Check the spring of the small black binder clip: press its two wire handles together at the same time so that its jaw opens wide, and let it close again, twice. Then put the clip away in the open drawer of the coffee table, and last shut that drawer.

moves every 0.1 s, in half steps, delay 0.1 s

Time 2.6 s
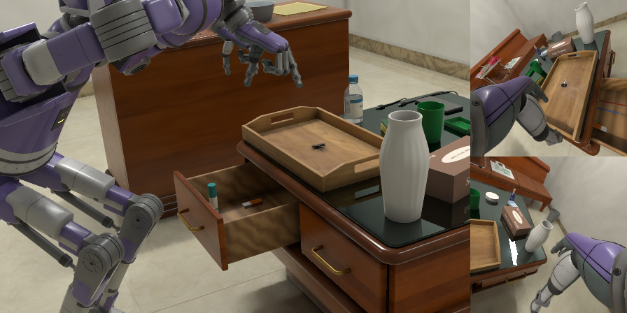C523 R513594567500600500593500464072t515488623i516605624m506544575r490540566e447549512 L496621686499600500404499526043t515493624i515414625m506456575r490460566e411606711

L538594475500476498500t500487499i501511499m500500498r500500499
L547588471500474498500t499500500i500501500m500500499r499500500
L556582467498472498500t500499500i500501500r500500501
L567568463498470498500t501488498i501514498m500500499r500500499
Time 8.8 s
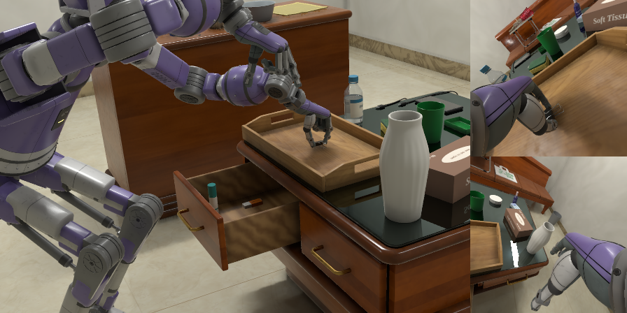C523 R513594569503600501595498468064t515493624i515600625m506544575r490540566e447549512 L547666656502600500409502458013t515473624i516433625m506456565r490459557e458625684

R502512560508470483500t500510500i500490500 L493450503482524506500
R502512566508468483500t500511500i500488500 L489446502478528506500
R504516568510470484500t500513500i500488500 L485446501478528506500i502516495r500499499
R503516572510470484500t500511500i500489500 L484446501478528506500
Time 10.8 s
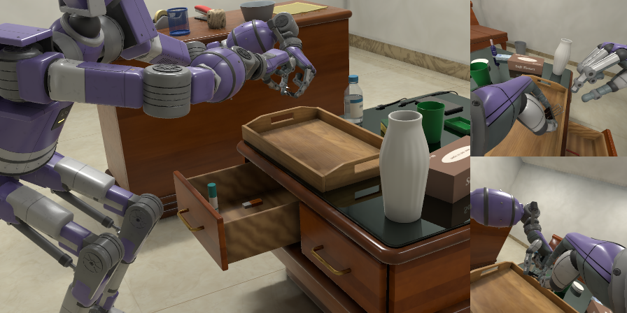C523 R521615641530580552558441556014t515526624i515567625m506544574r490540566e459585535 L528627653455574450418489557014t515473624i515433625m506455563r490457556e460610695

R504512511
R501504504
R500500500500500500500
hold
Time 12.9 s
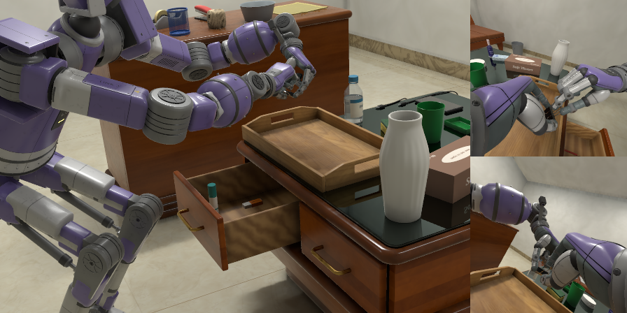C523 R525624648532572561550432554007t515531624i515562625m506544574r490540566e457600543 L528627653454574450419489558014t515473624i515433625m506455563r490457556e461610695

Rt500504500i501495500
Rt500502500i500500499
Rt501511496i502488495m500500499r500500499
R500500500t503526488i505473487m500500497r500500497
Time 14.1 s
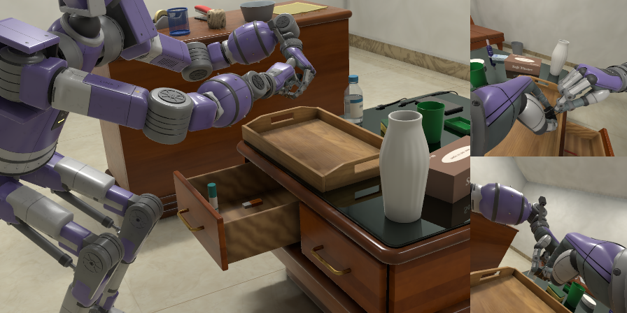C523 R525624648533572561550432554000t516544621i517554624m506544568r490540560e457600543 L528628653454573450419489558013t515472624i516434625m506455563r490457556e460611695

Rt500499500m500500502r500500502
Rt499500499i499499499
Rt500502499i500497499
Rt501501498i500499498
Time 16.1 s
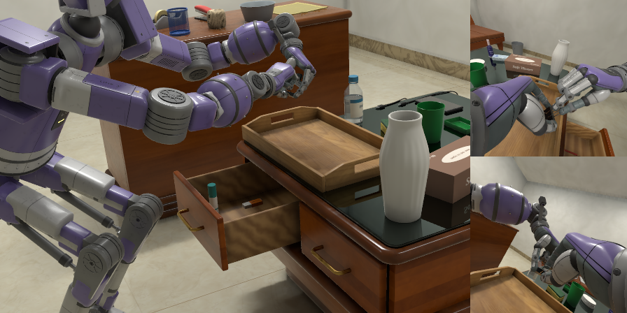C523 R525624648532572561550432554002t515534625i516560626m506543574r490540566e457600543 L528627653454574450419489558015t514473624i516432625m506455564r490457556e461611695

Rt502519492i504479491m500500498r500500498 Lr500500499
Rt504532483i507464481m500500497r500500497 Lt502491498i501509498
Rt505535482i507463479m500500497 Lt501490498
Rt504534481i506464477m500500497r500500497 Lt500488498i501510498
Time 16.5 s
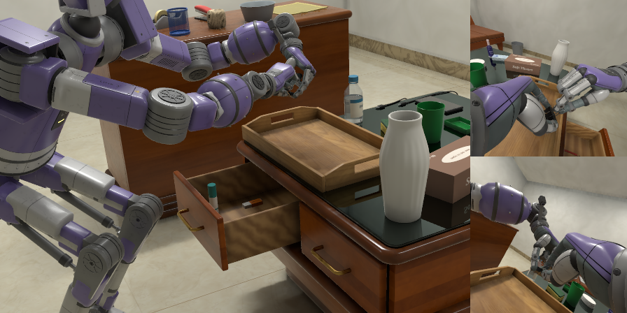C523 R525624648533572561550432554000t517541622i518554624m506543572r490540563e457600543 L528627653454574450419489558015t516474624i515434625m506455563r490457556e460611695

Rm500500497r500500497 Lt500486497i501511497
Rt504529483i508466478m500500497 Lt500486496i501514496
Ri508465478m500500497r500501497 Lt501485495i502516495
Rt503526486i507468481
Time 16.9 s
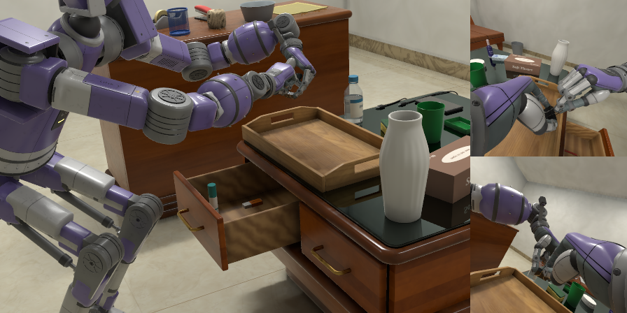C523 R525624648532572561550432554000t516545621i517554624m506544569r490540560e457600543 L528627653454573450419489558013t515472624i515433625m506455563r490457556e460611695

Rt501512494i503484493m500500499r500500499 L502500502t501485496
Rt500500499i500501500m500500502r500499502
Rt500499500m500500502
Rt500500499i500500499
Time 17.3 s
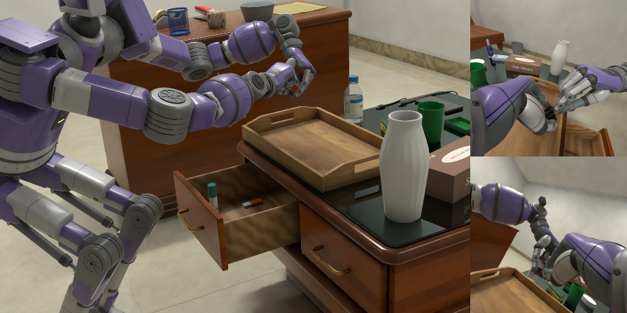C523 R525624648532572561550432554000t516540622i516558625m507544568r490540560e457600543 L528628653454574450419489558013t515473624i515434625m506455563r490457556e460611695

Ri500498499
Rt501501498i500499498
Rt500493500i499505499m500500502r500500502
Rt500489501i500507499r500500504
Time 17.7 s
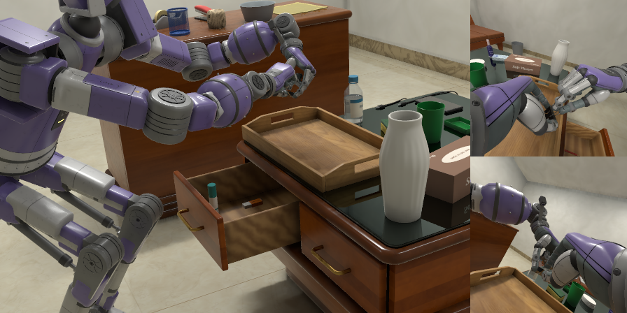C523 R525624648532572561550432554000t516537622i516561625m507544569r490540561e457600543 L528627653454574450419489558014t516473624i515434625m506455563r490457556e461611695

Rt499487502i499508500m500499503r500500504 Lt500484496i503514496
Rt499493502m500500502r500500503 Lt500490498i502509498
Rt500498501i500501501m500500502 Lt500491498i501507498
Ri500499501m500500502
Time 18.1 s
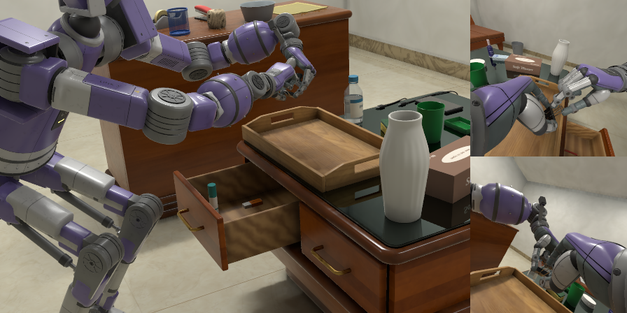C523 R525624648532572561550432554016t515525624i515569625m507543573r490540565e457600543 L528627653455574450419489558014t514474624i516433625m506455563r490457556e461610695

Rt500501500r500500501
Ri500498500
Rt500498500i500501500
R494488491t500493500i500507500 L493508503
R489474477t500487500i500513500 L484518509
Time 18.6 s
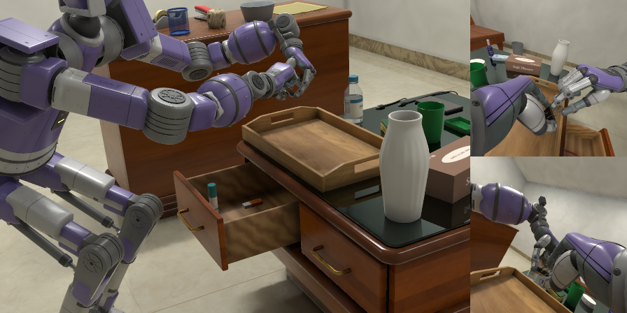C523 R525624648532572561550432554014t515526624i515568625m507543574r490540566e457600543 L528627653455574450419489558015t514474624i515433625m506455563r490457556e461610695

R481456463t500488500i500512500 L469526510503506495500
R475446454 L454532506508510490500
R474440449t500496500 L432542502514514484500
R474442451 L416550498517518479500t501490498i501510498
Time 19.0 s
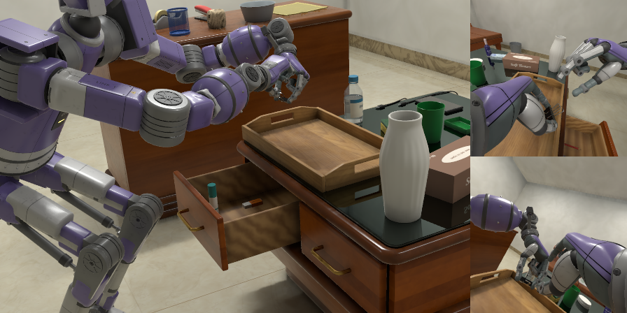C523 R521616641533572561550432554033t515513624i515581626m507543574r490540566e456598534 L522633655456577454421491560015t514474624i515433625m506455563r490457556e454613698

R478452460 L411556495515520479500t501488497i502511497
R484462468 L411560493515520479500t501486497i502513497
R490478479 L414568490517520479500t502484496i503515496
L417572488517520479500i502516496
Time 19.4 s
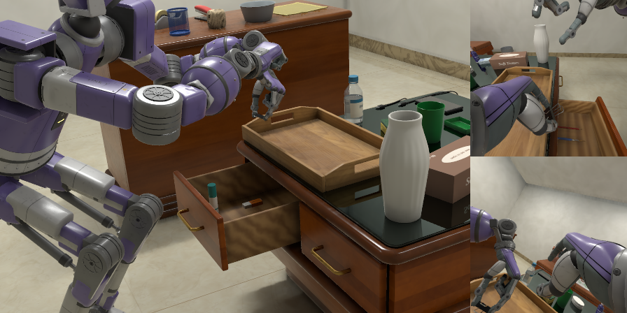C523 R516605632533572561550432554035t515512624i515581626m507543574r490540566e455592523 L504645655464588468428496569014t514473624i515433625m506455563r490457556e436620701

L425578486517520477500
L434582486520520476500t502484495
L446586484520522476500
L460586485520522476500
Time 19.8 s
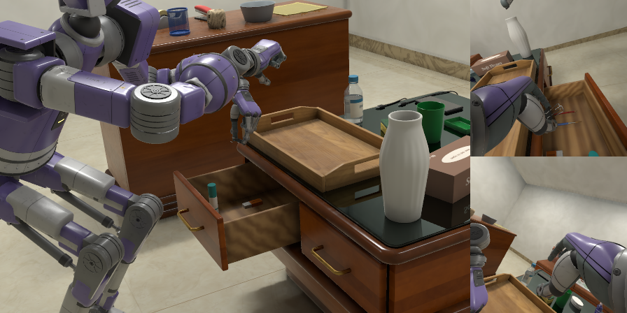C523 R516604631532572561550432554035t515512624i515581626m507543574r490540566e454591522 L489661653477596485438497579014t515473624i515433625m506455563r490457556e417626699

L471588484520522476500
L483584486518520475500e465520474
L492592488514516481500e478524471
L500598490508510490500e492526470
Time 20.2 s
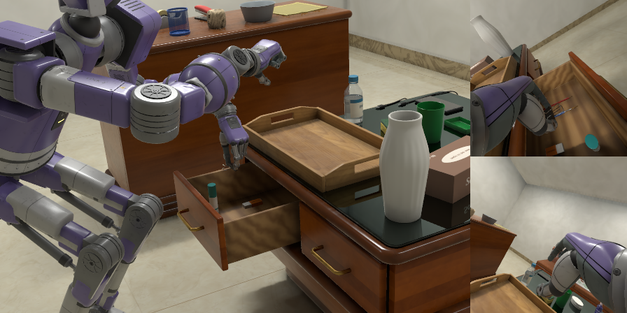C523 R516604631532572561550432554035t515512624i515581626m507543574r490540566e454591522 L483680651493600501451496587013t515473624i515433625m506455563r490457556e407630694

L504596493503504495500
R500500500 L505588495
L505580497
L504566499
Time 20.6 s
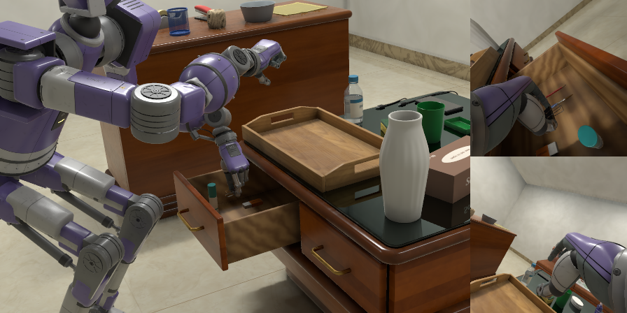C523 R516604631532572561550432554035t515512624i515581626m507543574r490540566e454591522 L483700649499600505455495589013t515473624i515433625m506455563r490457556e406635688

L502552498
L500538498
L500524500
hold
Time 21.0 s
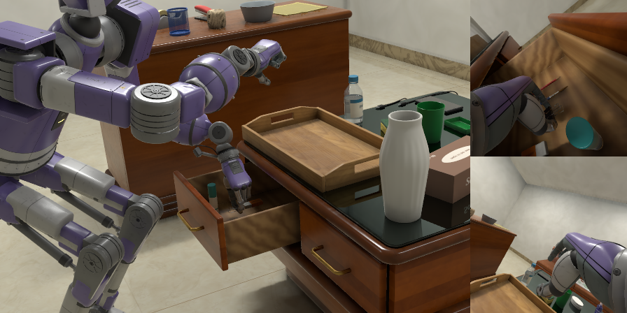C523 R516604631532572561550432554035t515512624i515581626m507543574r490540566e454591522 L484712649499600505455495589013t515473624i515433625m506455563r490457556e409638684

hold
hold
hold
L500502500
L500508500
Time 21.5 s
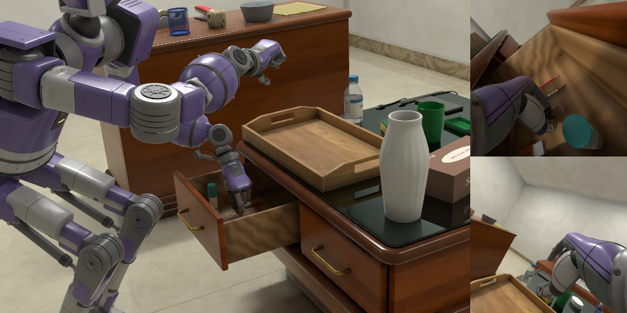C523 R516604631532572561550432554035t515512624i515581626m507543574r490540566e454591522 L484713649499600505455495589013t515473624i515433625m506455563r490457556e409638684

L500510500
L500510498
L500510498
L500510500
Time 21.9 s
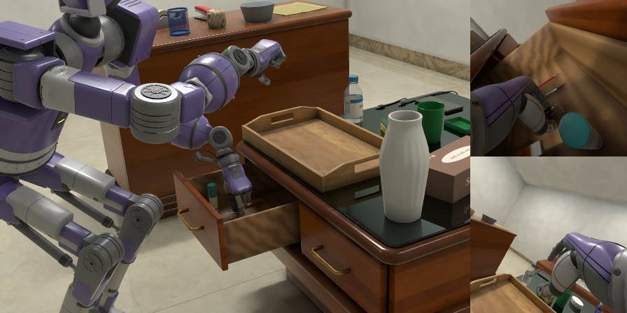C523 R516604631532572561550432554035t515512624i515581626m507543574r490540566e454591522 L484715649499600505455495589013t515473624i515433625m506455563r490457556e409639683

L500510500
L500510500
L500500502
hold
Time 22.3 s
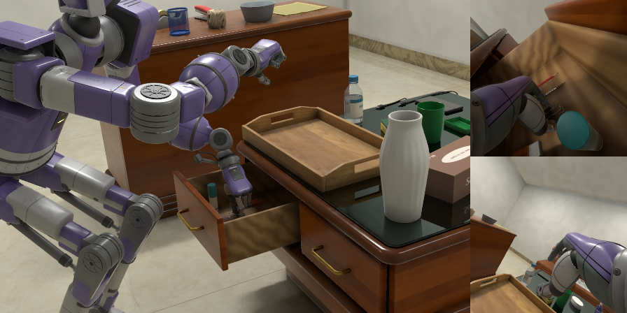C523 R516604631533572561550432554035t515512624i515581626m507543574r490540566e454591522 L484716649499600504455496589014t515473624i515434625m506455563r490457556e410639683

hold
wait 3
Lt501490498i502510498
Lt500498500i500502500
Lt500501500i500499500
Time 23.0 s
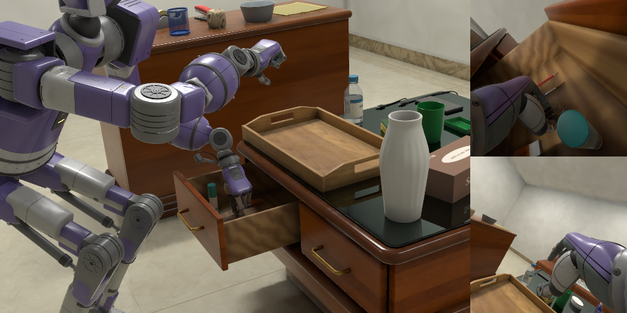C523 R516604631532572561550432554035t515512624i515581626m507543574r490540566e454591522 L484716649499600505455495589014t515474624i515433625m506455563r490457556e410639683

Lt500501500i499498500
Lt500501500i500498500
Lt500502500i500497500
Lt500505500i500494500m500501503r500501503
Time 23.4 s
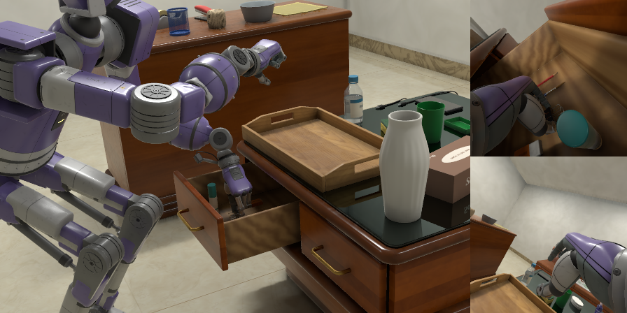C523 R516604631532572561550432554035t515512624i515581626m507543574r490540566e454591522 L484716649499600505455495589018t514476624i515432625m506455563r490457556e410639683

Lt501505500i500493500m500501507r500501505
Li500493500m500502508r500501506
Li500494500m500501507r500501506
Lm500500505r500501505
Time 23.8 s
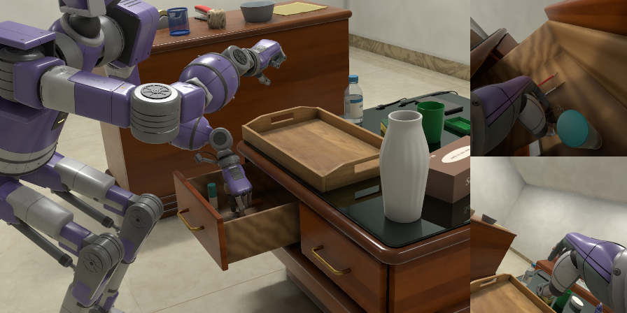C523 R516604631532572561550432554035t515512624i515581626m507543574r490540566e454591522 L484716649499600505455495589024t515481624i515425625m506457570r490458561e410639683

Lr500501504
hold
Li500500501
hold
L500494500i500501500
